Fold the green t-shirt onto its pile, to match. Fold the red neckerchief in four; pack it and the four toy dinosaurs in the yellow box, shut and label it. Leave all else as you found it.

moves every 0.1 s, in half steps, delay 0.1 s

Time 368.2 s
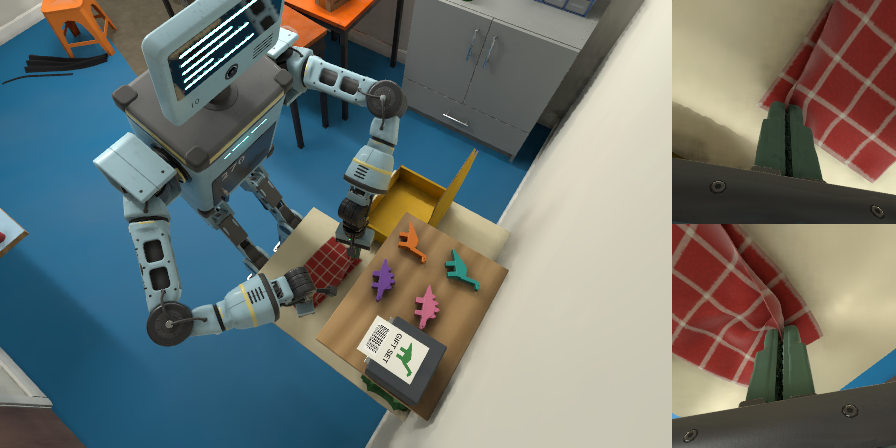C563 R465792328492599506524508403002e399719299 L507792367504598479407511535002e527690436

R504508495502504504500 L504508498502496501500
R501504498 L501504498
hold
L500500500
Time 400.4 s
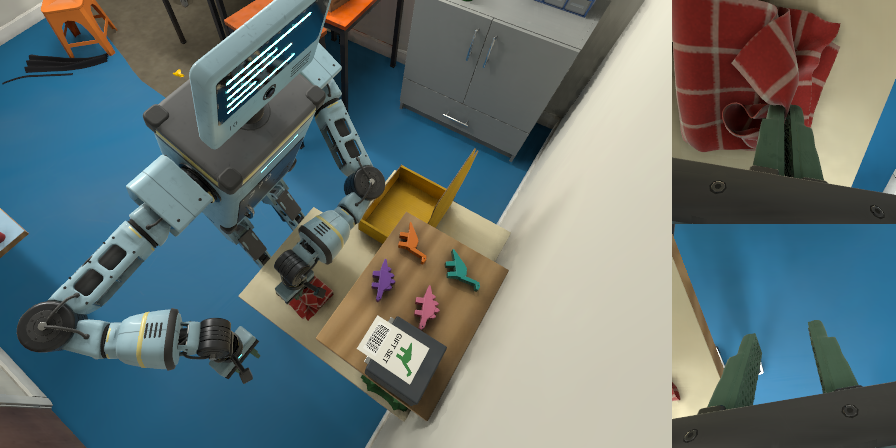C563 R432768282514598489440499420040e351691290 L460790334495600495432493427003e511730397

L500510500498500503500
L500506500496500502511
L498500499
L498494496499500502511
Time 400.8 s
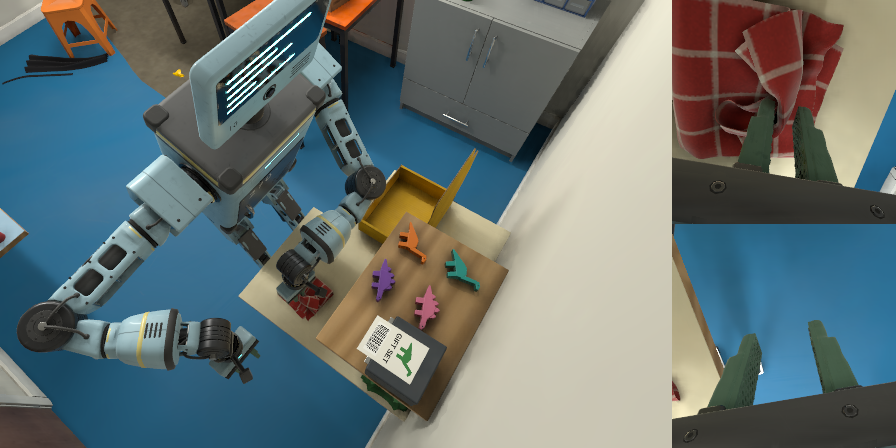C563 R432768282514598489440499420040e351691290 L460791334494600493432491427017e512731398

L498490496499500502500
L498488496498500503511
L498480496498500503500
L498472496498500503505
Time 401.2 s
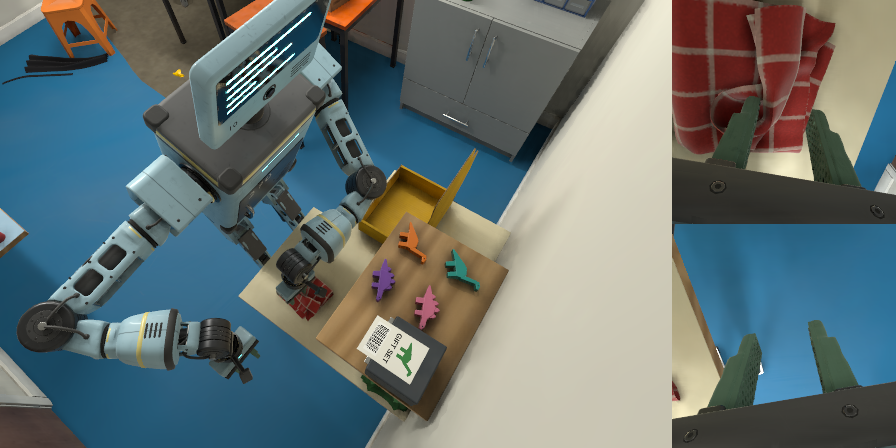C563 R432768282514598489440499420040e351691290 L460788333492599492432488428039e513730398

L497472498498500503500
L498478499
hold
L500496500
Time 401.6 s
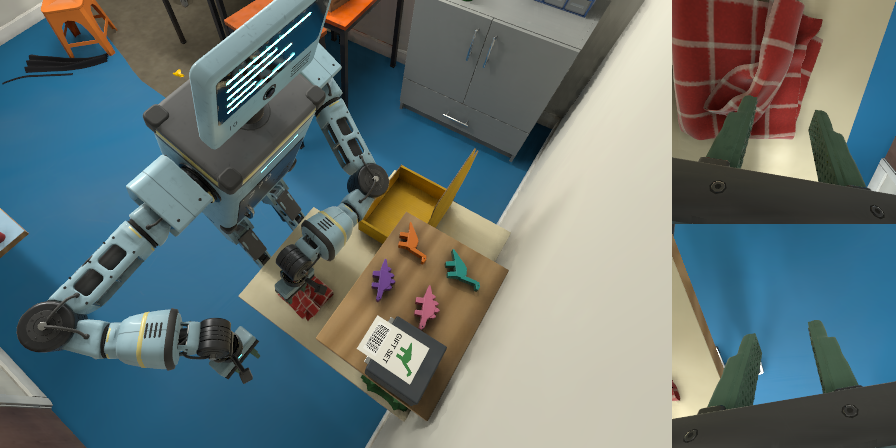C563 R432768282514598489440499420040e351691290 L459783333490599490432487428044e514729398

hold
hold
hold
hold
L510496510501498498503
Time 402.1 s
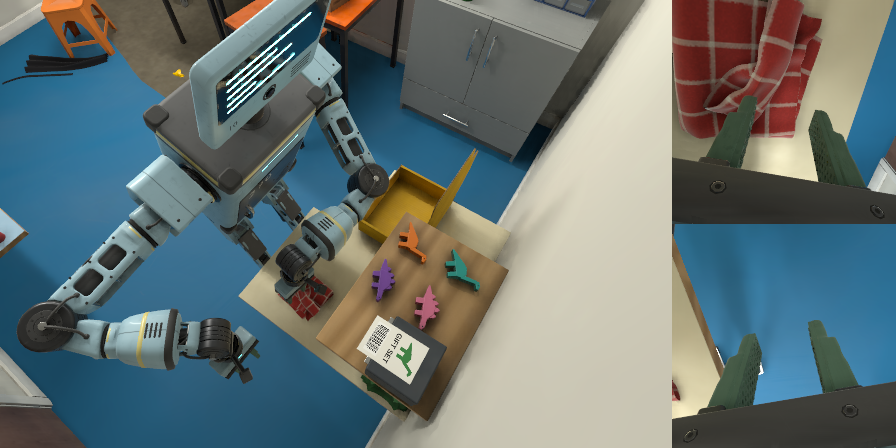C563 R432768282514598489440499420040e351691290 L459783333490599490432487428044e514729398

L521494522504496495496
L534494534506496492500
L541496542509494492497
L544504544511494493500
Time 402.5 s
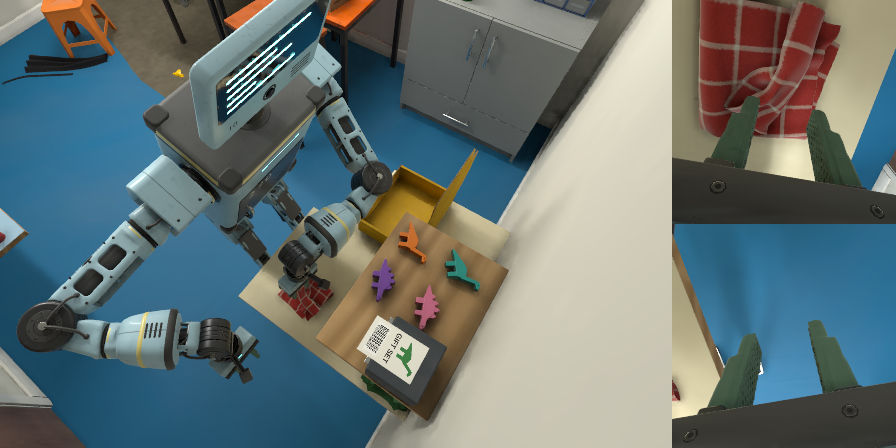C563 R432768282514598489440499420040e351691290 L465782339495600493434492425037e519728401

L541512542509494495500
L531516535506494495500
L522518524504496495500
L512512514502498497500
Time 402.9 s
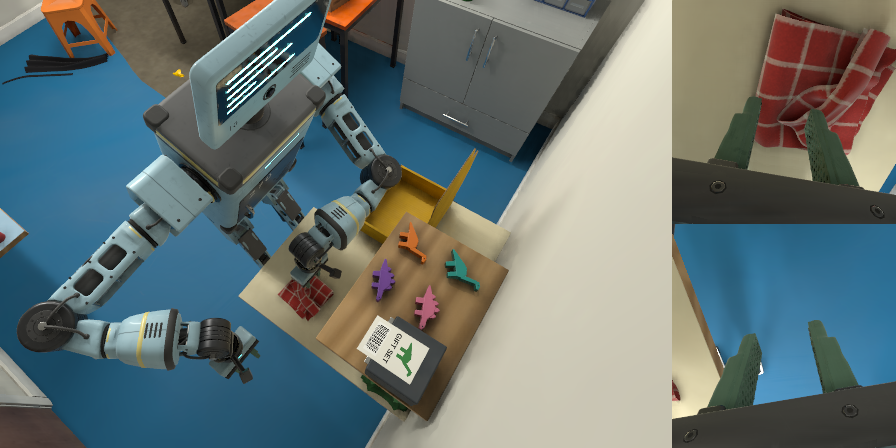C563 R432768282514598489440499420040e351691290 L473784347499600499437499422037e524729406

L504504505503500500503
hold
L498500499500500500496
hold
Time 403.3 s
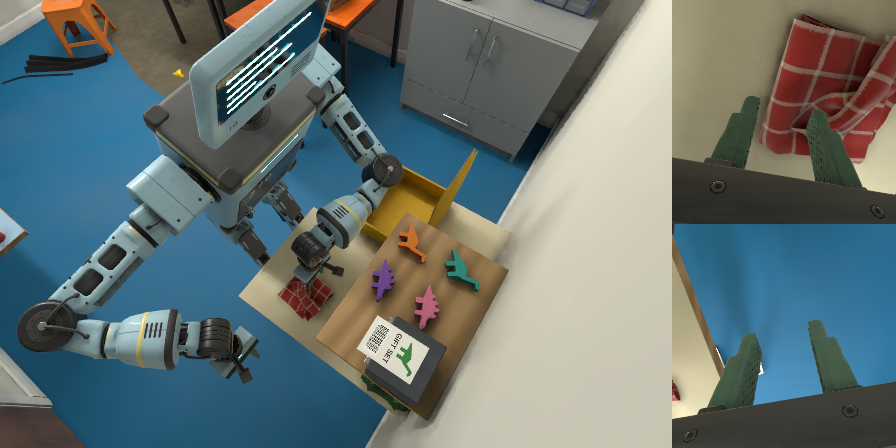C563 R432768282514598489440499420040e351691290 L474785348500600500437500422040e524729406

L500500500
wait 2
L501508498
L501518498500502500500
L500528497500506500500
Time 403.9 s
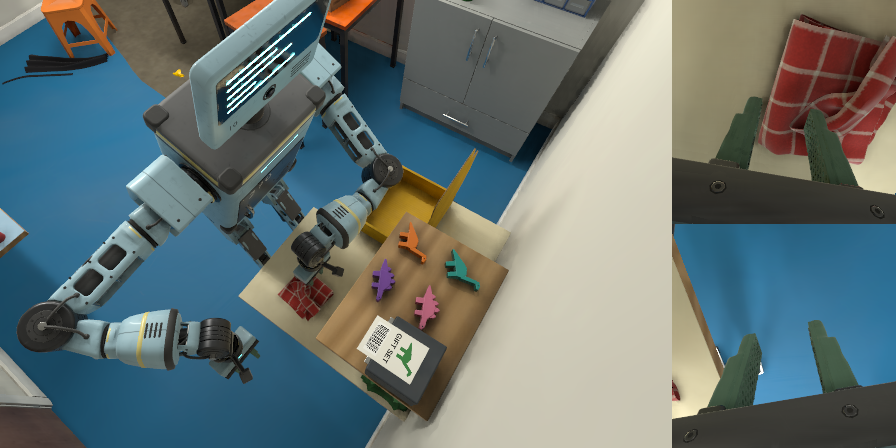C563 R432768282514598489440499420040e351691290 L474787348500600500437500422036e524730406

L501530496500506500500
L500528497500504500500
L498526499
L500522500
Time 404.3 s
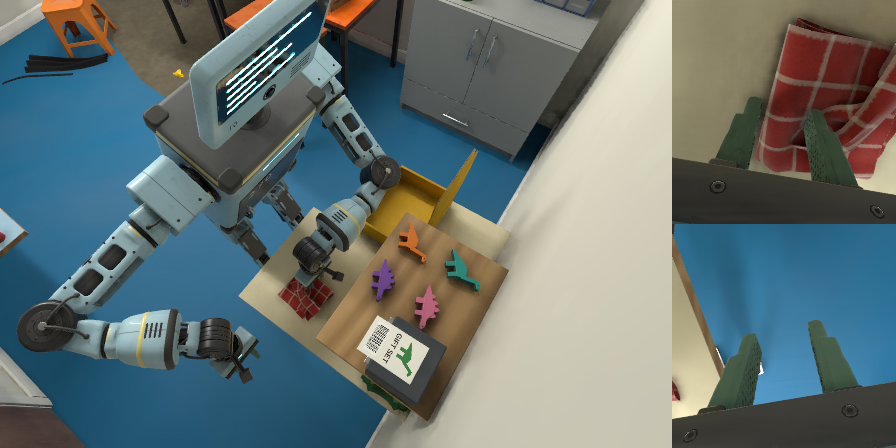C563 R432768282514598489440499420040e351691290 L474793347500600500435500424036e523732407

L500518500
L500512500
L500506500500500500495
L498504499
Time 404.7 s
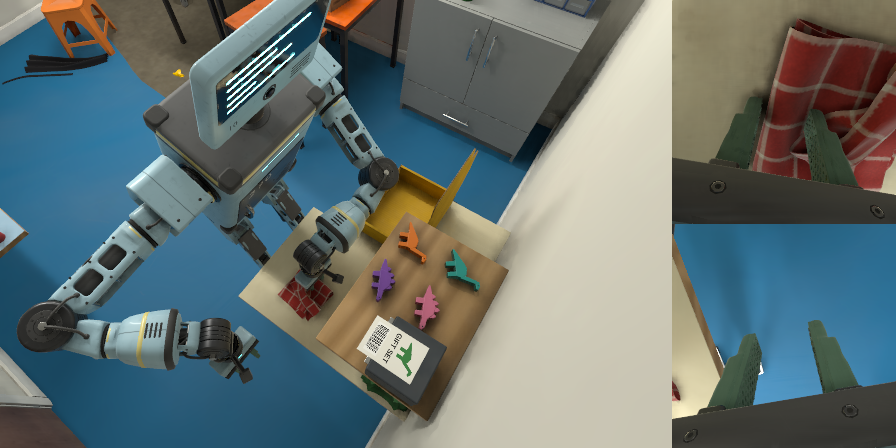C563 R432768282514598489440499420040e351691290 L474796347500600500435500424036e522733407

L498504499500500500495
L497502498
L497502498500500500495
L497502498
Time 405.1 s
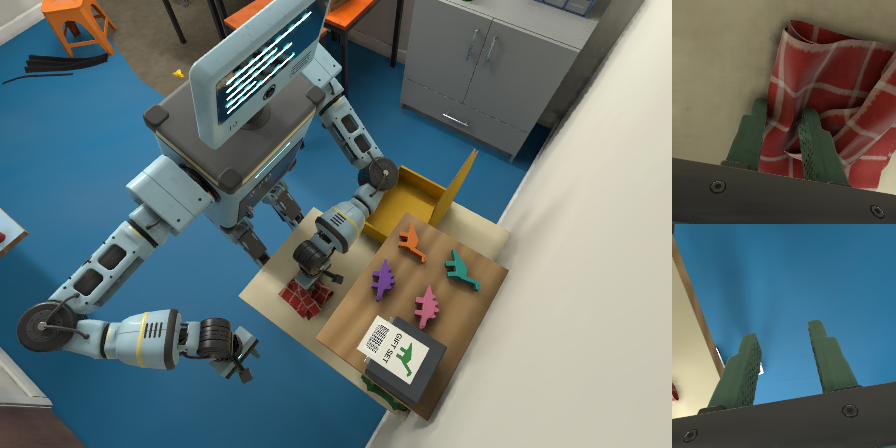C563 R432768282514598489440499420040e351691290 L473796347500600500434500424023e522734407

L497502498501500498495
L497502498
L498502496500500500494
L498502496
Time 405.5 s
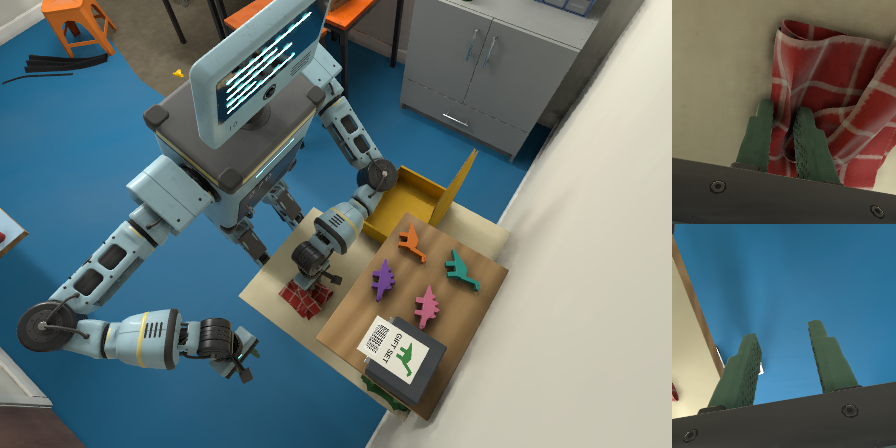C563 R432768282514598489440499420040e351691290 L473796346500600500434500425014e521733406

L497504498500500500496
L497504498
L497504498500500500496
L497504498
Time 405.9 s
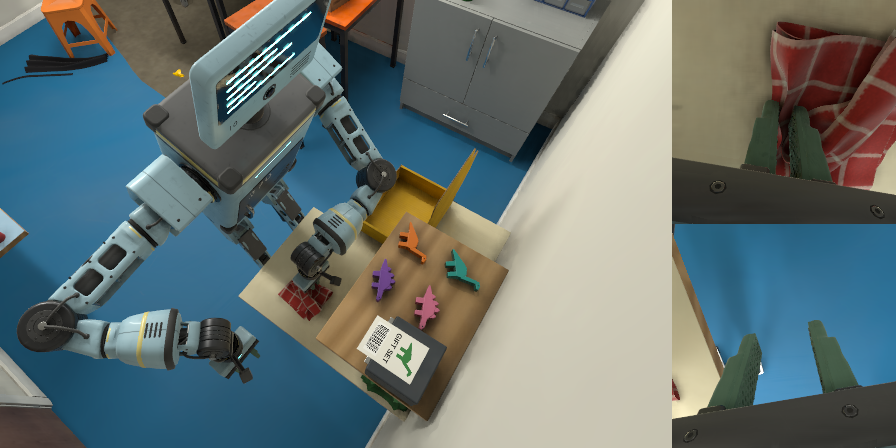C563 R432768282514598489440499420040e351691290 L472796345500600500434500425007e520733405

L497506498
L497506498
L497504498
L497504498
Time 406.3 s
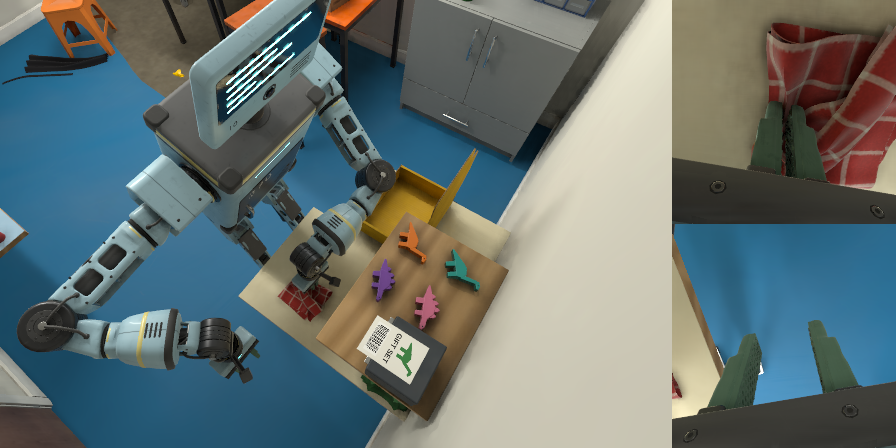C563 R432768282514598489440499420040e351691290 L472796345500600500434500425005e520733405

hold
hold
hold
L500498500
L502488501
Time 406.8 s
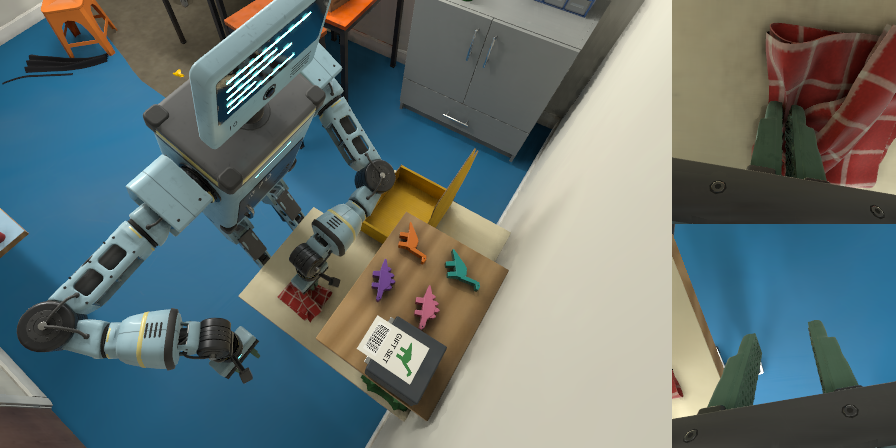C563 R432768282514598489440499420040e351691290 L471796344500600500434500425005e519733405

L503474502502500501495
L505464504
L508460503
L508458506
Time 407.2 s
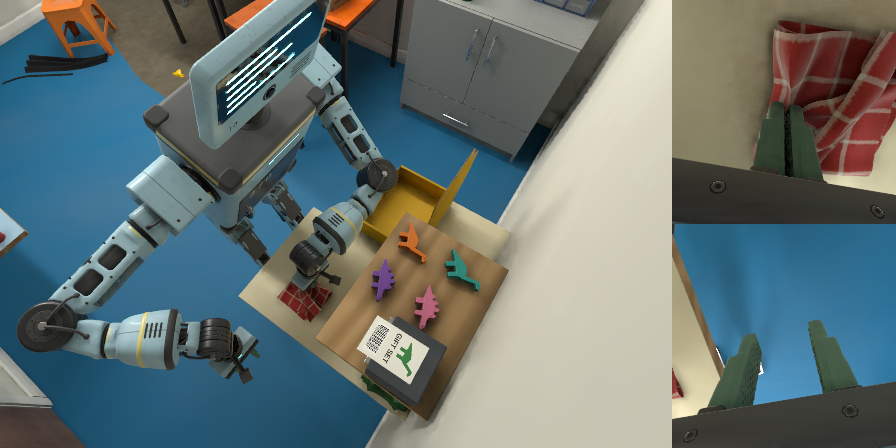C563 R432768282514598489440499420040e351691291 L472790345500600500434500425002e522730404

L509456507
L512456507
L514454511
L517450513500498500500
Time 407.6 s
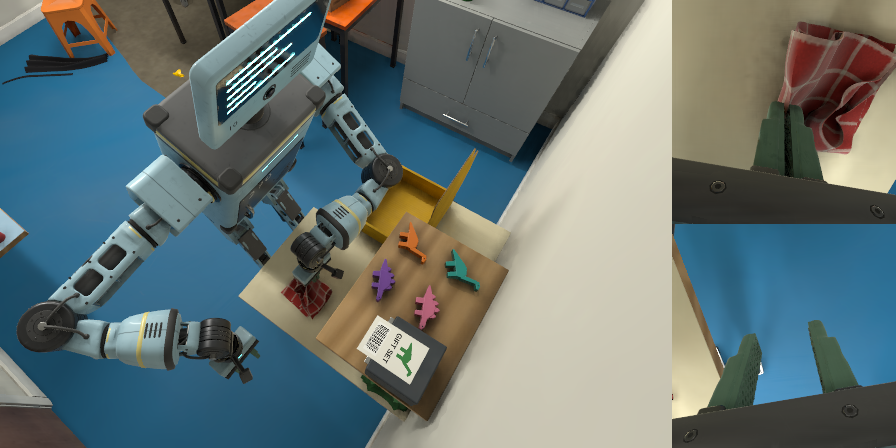C563 R432768282514598489440499420040e351691291 L474780347500600500434500425002e526726405

L521448516
L523446516
L525448520500498500500
L527450521e530462513
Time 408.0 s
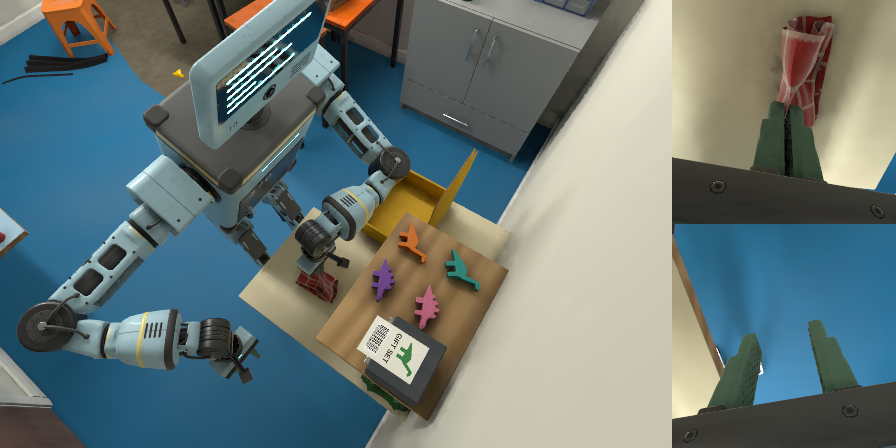C563 R432768282514598489440499420040e351691291 L479768350500600500435500424002e531721408

L528452522501498498500e535450514
L529456525501498498500e532458517
L532462527500498500500e533466526
L537464531500496500500e537454531
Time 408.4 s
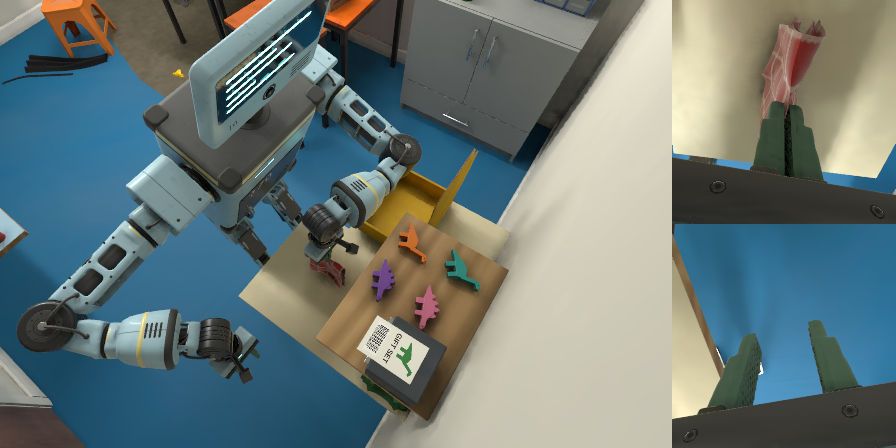C563 R432768282514598489440499420040e351691290 L486757356500600500437500423002e539712412

L541466535e537456537
L543468539502496501500
L547470541502496501500
L547472541500496500500
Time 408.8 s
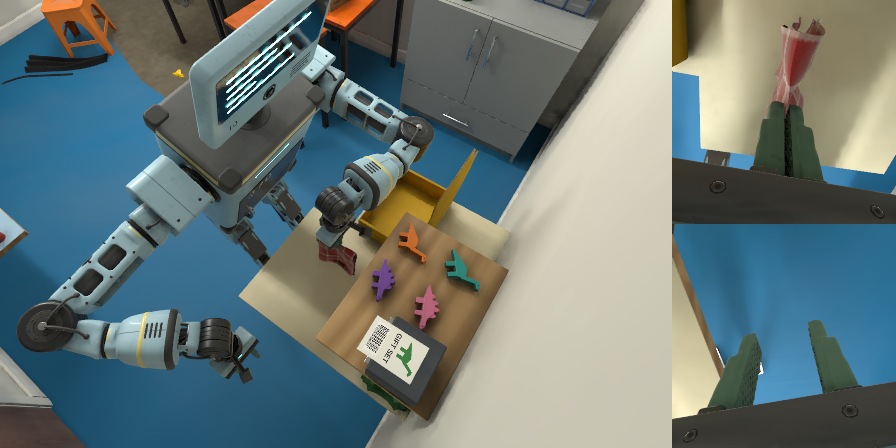C563 R432768282514598489440499420040e351691291 L496750364500600500439500421002e547705422

L539480535
L530486526501498498500
L517494513
L505498504
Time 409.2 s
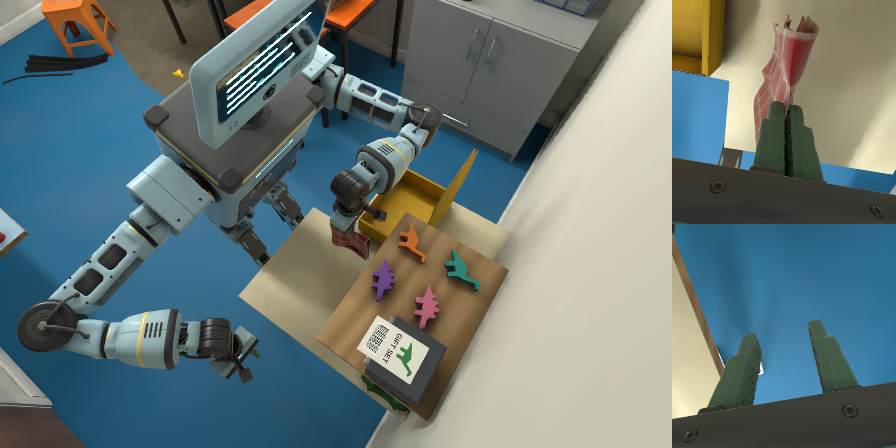C563 R432768282514598489440499420040e351691291 L502747370500600500440500420002e550704429

hold
hold
hold
hold
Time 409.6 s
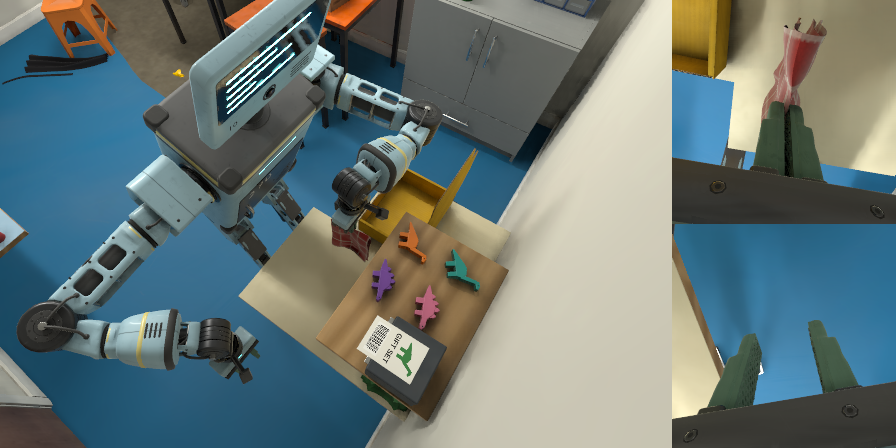C563 R432768282514598489440499420040e351691290 L502747370500600500440500420002e550704429

hold
hold
hold
hold
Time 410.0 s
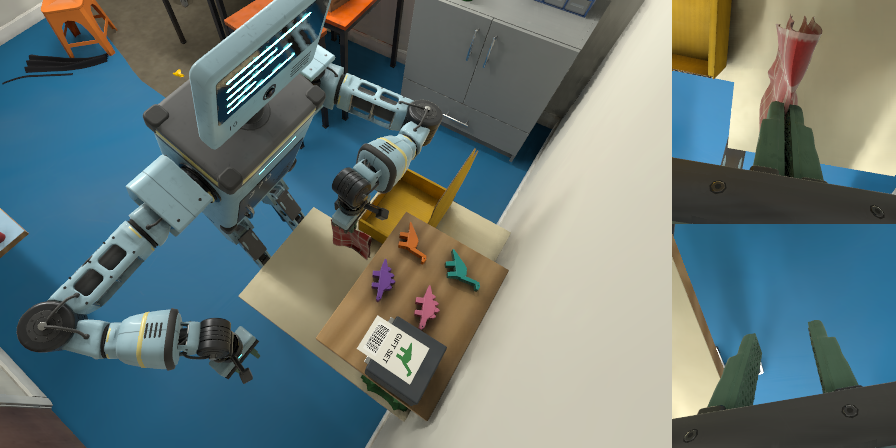C563 R432768282514598489440499420040e351691290 L502747370500600500440500420002e550704429

hold
hold
hold
hold
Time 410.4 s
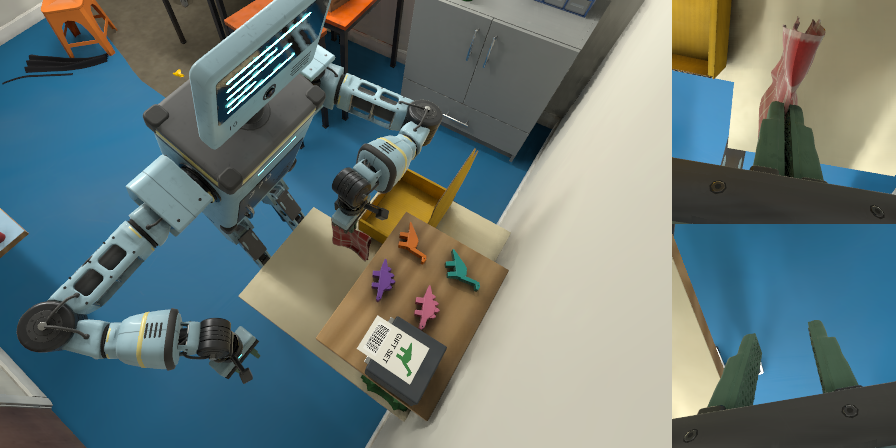C563 R432768282514598489440499420040e351691290 L502747370500600500440500420002e550704429

hold
hold
hold
hold
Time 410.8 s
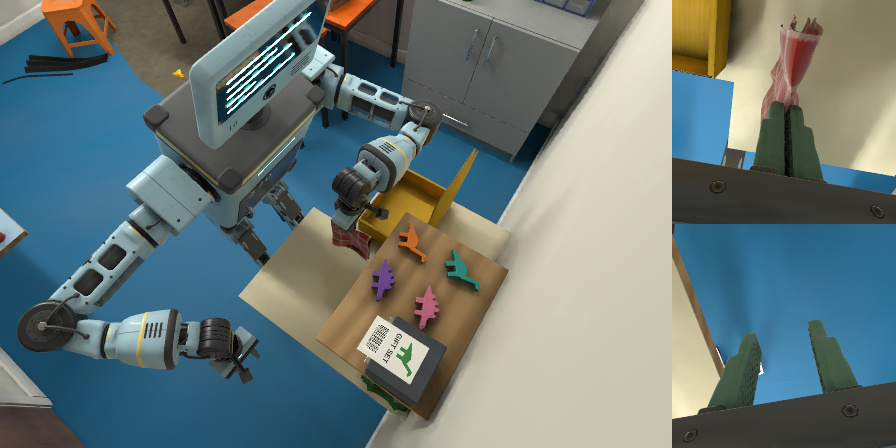C563 R432768282514598489440499420040e351691290 L502747370500600500440500420002e550704429

hold
hold
hold
hold
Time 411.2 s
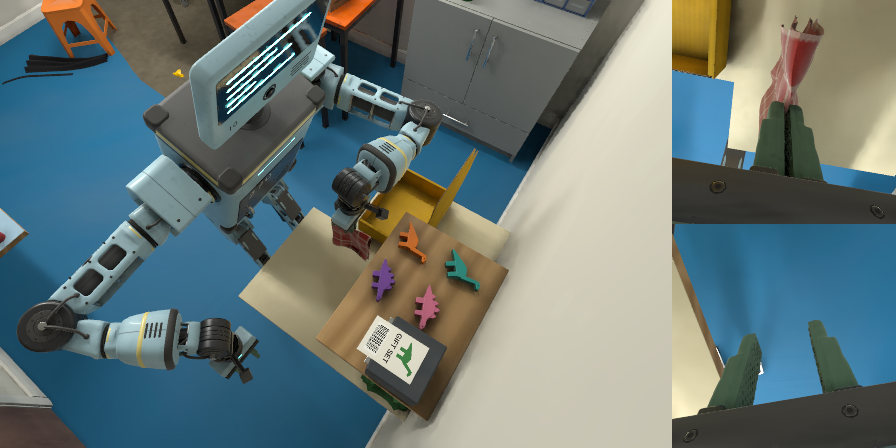C563 R432768282514598489440499420040e351691290 L502747370500600500440500420002e550704429

hold
R498520503498500499500
R495542504496500495500
R491566505495500491500
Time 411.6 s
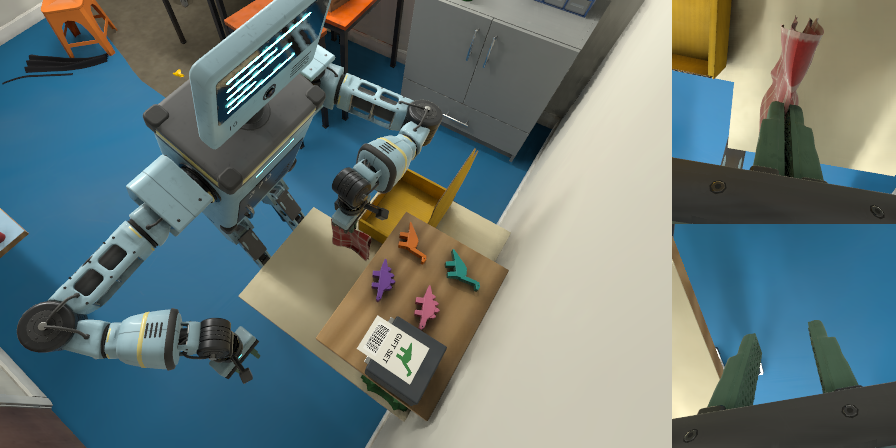C563 R432773283515598488440499420040e352691290 L502747370500600500440500420002e550704429

R489582507493500489500
R490590510491500488500
R487592510491500488500
R487592510493500489500
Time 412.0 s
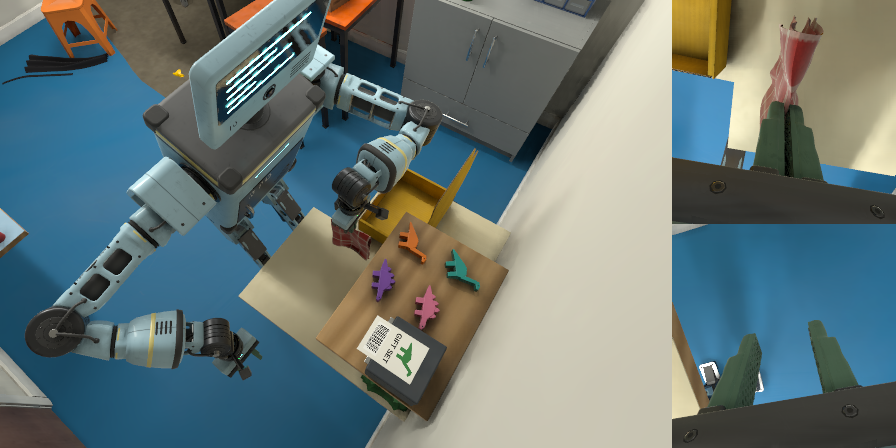C563 R429789284522596483440499420040e353696289 L502747370500600500440500420002e550704429

R487592510493500489500
R488590509491500488500
R488586509491500488500
R489572507495500491500
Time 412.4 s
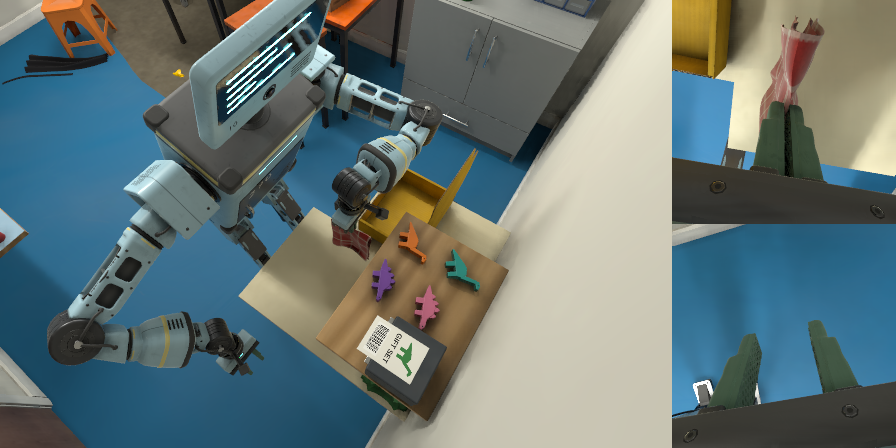C563 R427809286530593477441500420040e358705288 L502747370500600500440500420002e550704429

R492550507495500494500
R496526502
hold
hold
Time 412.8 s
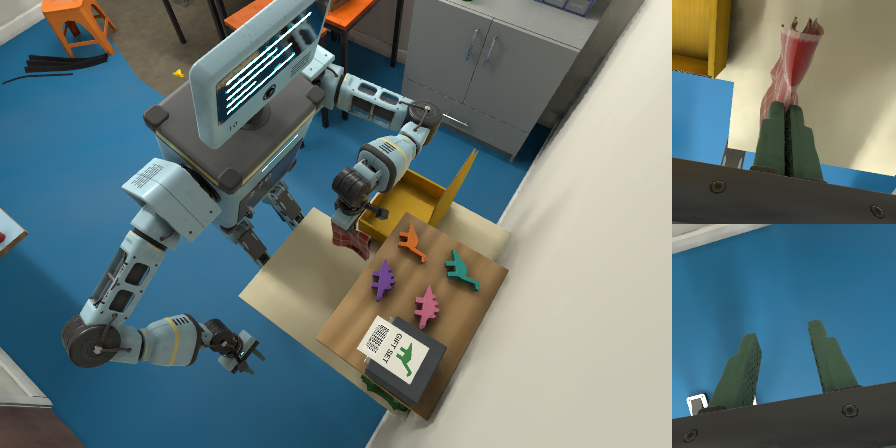C563 R425819287534591475441500420040e359710288 L502747370500600500440500420002e550704429

R500498500
L500498503
R500500500 L509494512499500502500
L520488526498500503500
L533484539498500503500
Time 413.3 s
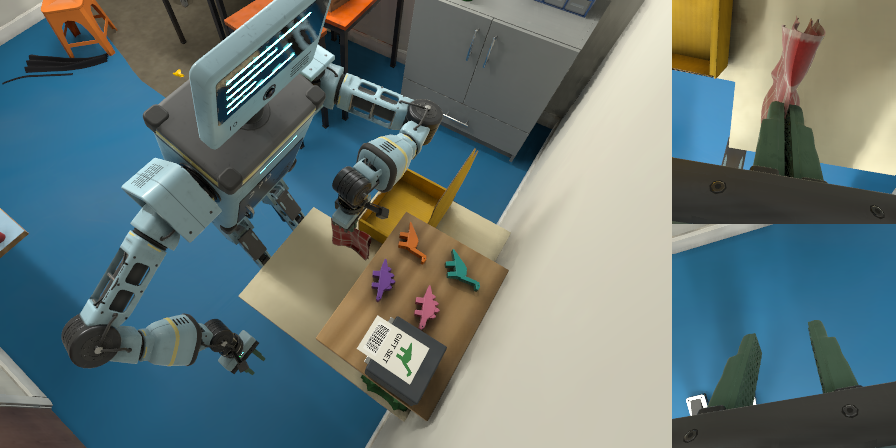C563 R425819287534591475441500420040e359710288 L504746372500600499440499420002e552703433

L542482547495500504500
L544484547495500504500
L544488544495500504500
L545494540495500504500
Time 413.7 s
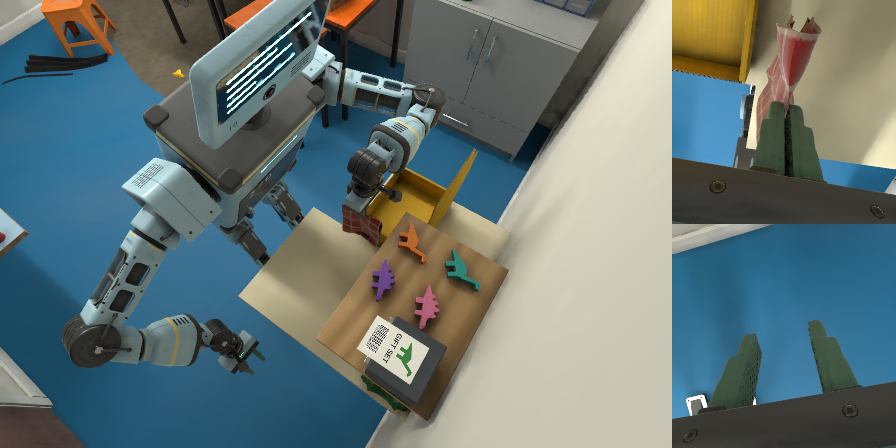C563 R425819287534591475441500419040e359710288 L513742382497600496440495420002e556702450

L547500537496500505500
L552506530496500505500
L557510524494500505500e499498570
L554510519494500505500
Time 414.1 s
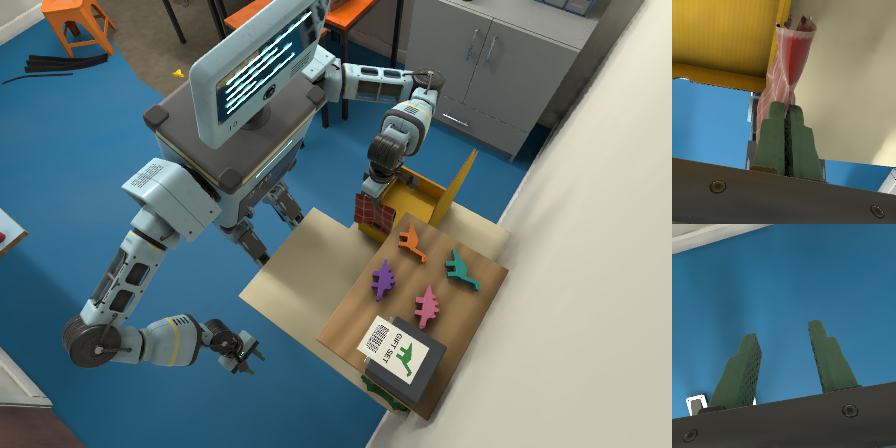C563 R425819287534591475441500419040e359710288 L524743389493599492441490420002e556703466

L545512514494500505500
L530520510492500504500
L519526508492500504500
L510538503491500505500
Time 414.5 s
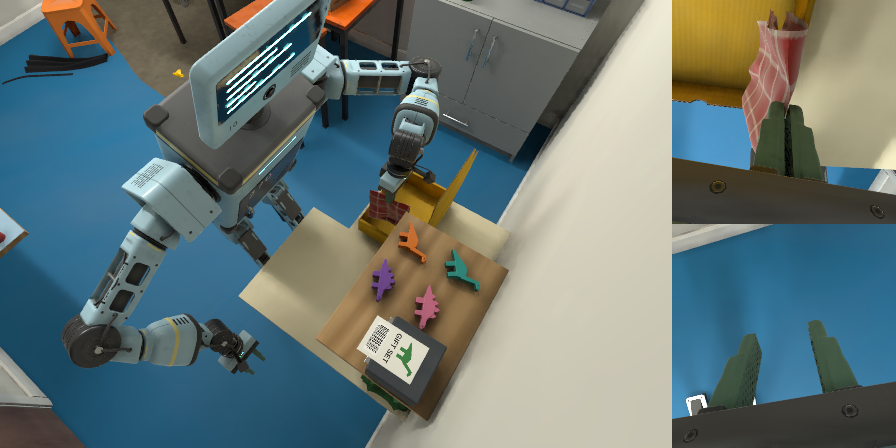C563 R425819287534591475441500419040e359710288 L532746393490599486441483421002e555705475

L507546501489500507500
L508550503491500508500
L508550506492500507500
L510544510494498505500
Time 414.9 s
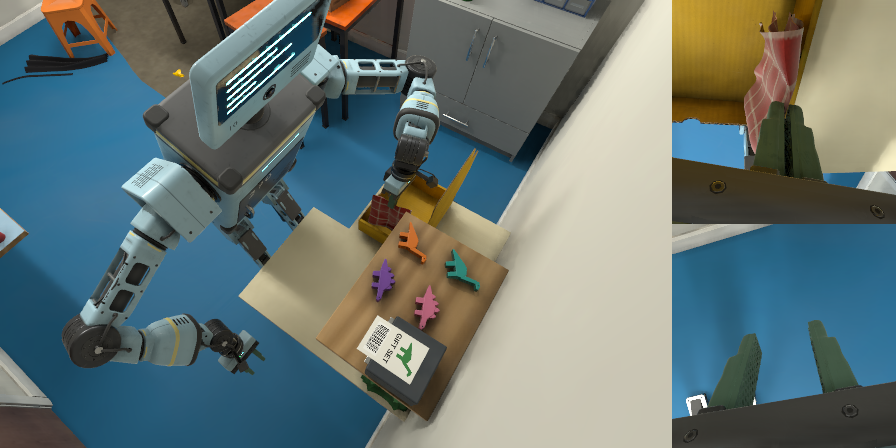C563 R425819287534591475441500420040e359710288 L534756393485597480442475422002e553710481

L512538517495498504500
L519534525495500504500
L521532529
L522532530
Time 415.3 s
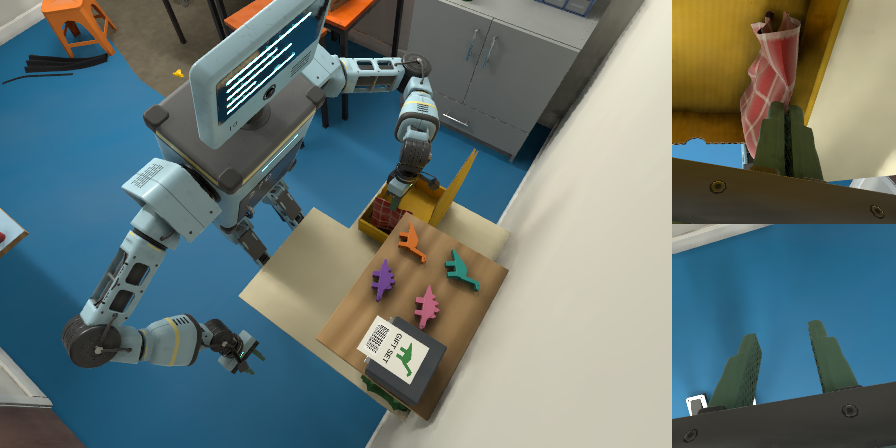C563 R425819287534591475441500419040e359710288 L537765398482595476443470423002e550712489

L524534528501500498500
L525536530502500497500
L524536531505500496500
L523536533505500496500
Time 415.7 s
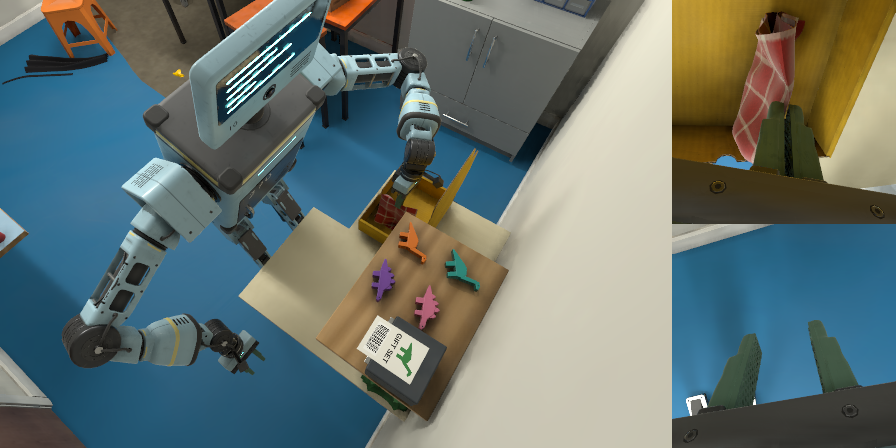C563 R425819287534591475441500420040e359710288 L543772404483596477443472423002e547712494

L523534533505500496500
L524534531505500496500
L525534530506498495500
L525534530506500495500
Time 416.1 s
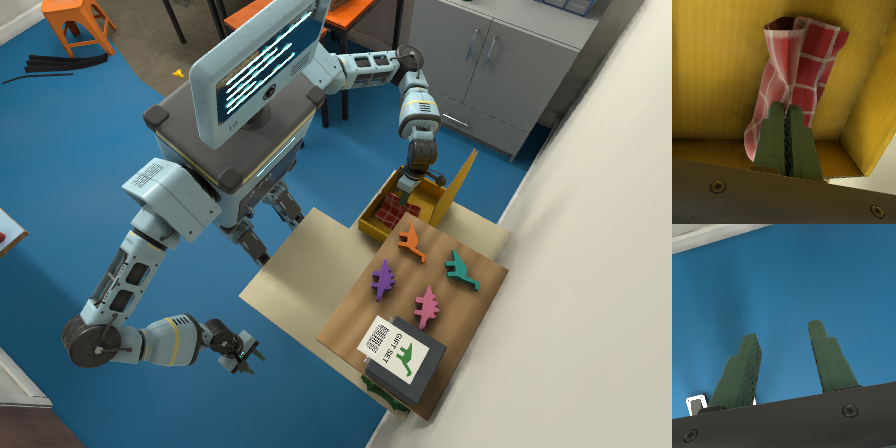C563 R425819287534591475441500420040e359710288 L548780412486597482442477422002e546713497

L522532530506500495500e497494510
L522532530506500495500
L524530528505500494500
L517524523506500495500
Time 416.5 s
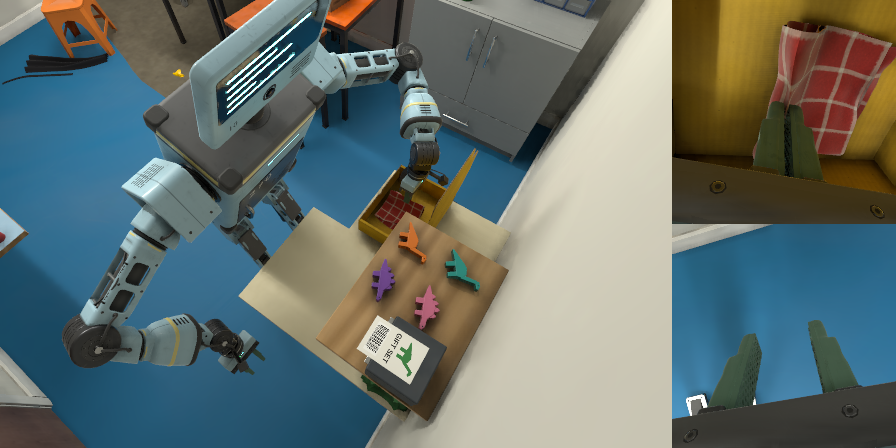C563 R425819287534591475441500420040e359710288 L553787418490599486441483421002e545712499

L512516517
L507508508
hold
L500500500
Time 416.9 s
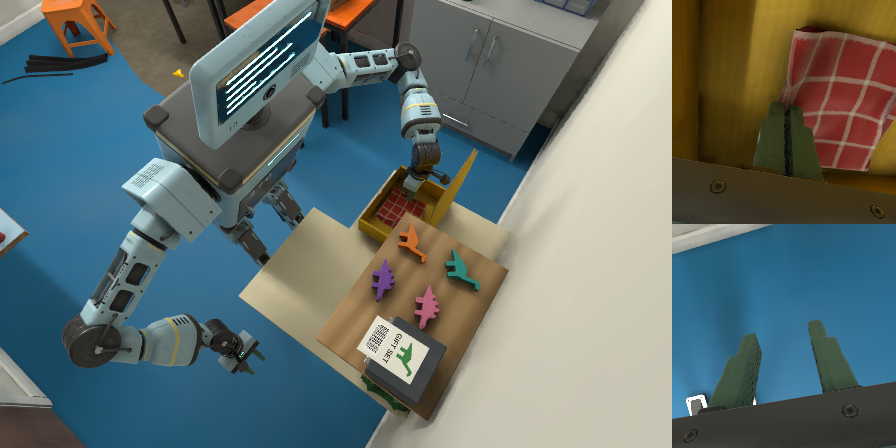C563 R425819287534591475441500420040e359710288 L555790421491599489441486421002e544713500

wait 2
L504502498501500496500
L512506497499500492500
L518508496497500490500
L520508498497498488514
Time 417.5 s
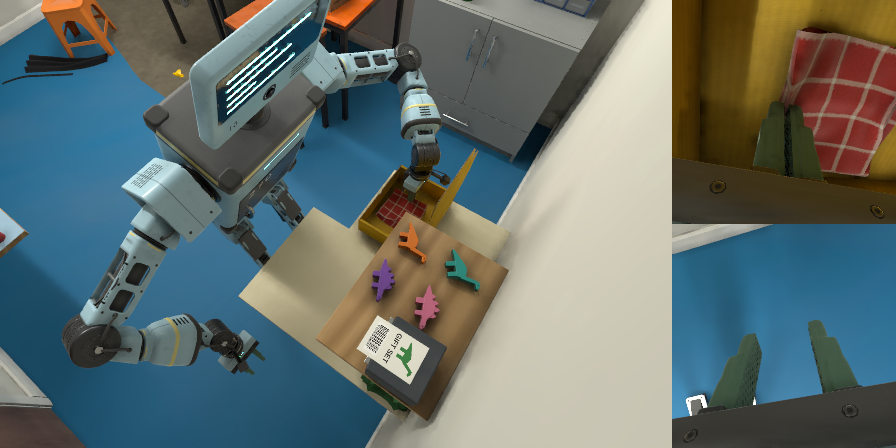C563 R425819287534591475441500420040e359710288 L557791421496599488440488421002e544713499

L516504499497498488505
L512502504499500489510
L509500507
L507500508501500498507
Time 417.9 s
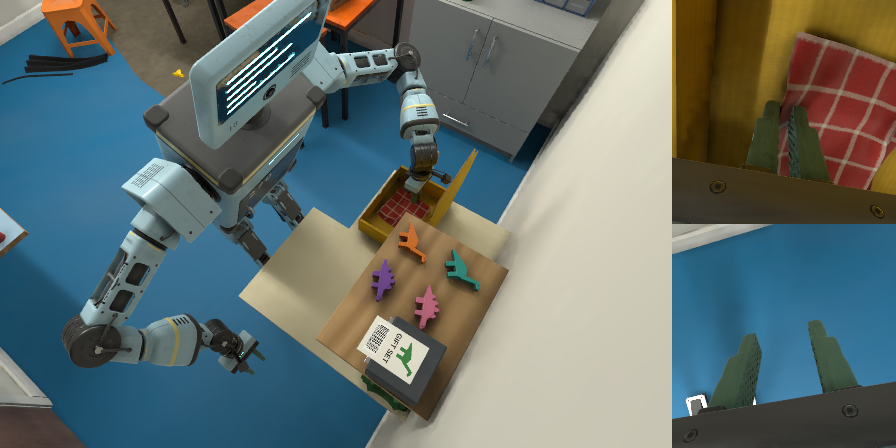C563 R425819287534591475441500420040e359710288 L560792421504599487440492421016e544713501

L507500511504500498500
L510500513
L513500515502498497500
L514496518504498495504
